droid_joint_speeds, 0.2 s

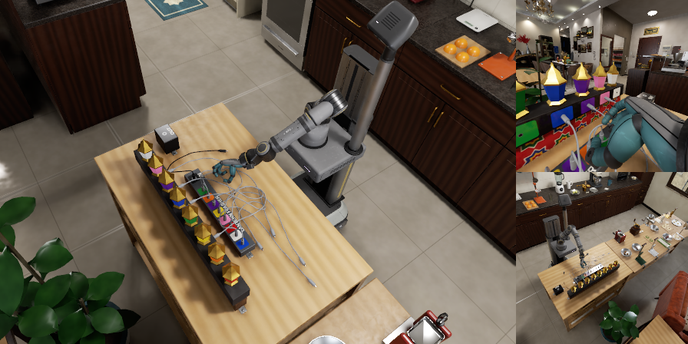R joints -68 33 -63 109 -51 14 147, 602 49 154, 67 20 -72, 39 -91 11, 15, tips 14 20 90, 14 59 91, 5 37 62. Torso joints 490. Base. Camera 1072 848 1444, -38 -46 -80, -81 58 5

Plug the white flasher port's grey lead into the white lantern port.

[-0.24, -0.15, 0.17, 0.02, 0.05, -0.10, -0.28, 0.81, 0.000, 0.000, 0.000, 0.000, 0.000, 0.000, 0.000, 0.000, 0.000, 0.004, 0.000, 0.000, 0.00]
